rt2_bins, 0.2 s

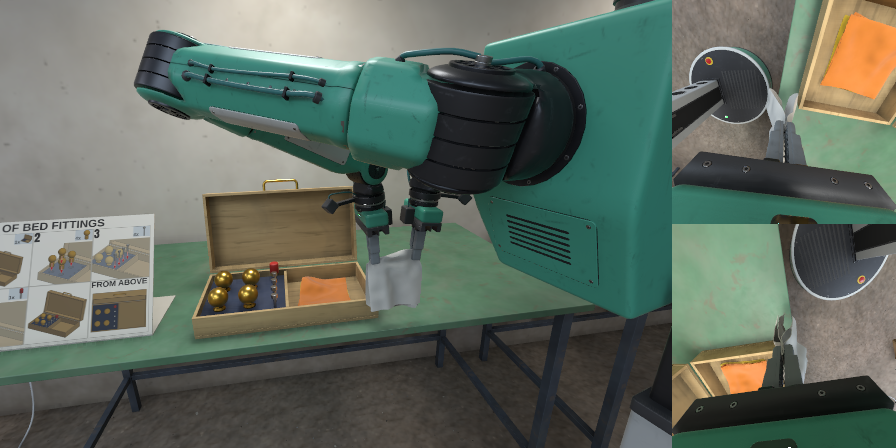R 389 66 185, 3 9 -99, -98 22 -1, 3. L 407 166 187, -2 -10 -99, 98 -22 1, 3. Base. Camera -212 520 494, 88 -37 -30, -39 -92 -2

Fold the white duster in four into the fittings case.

0 128 144 124 128 127 126 255 128 144 124 128 128 128 255 128 128 128
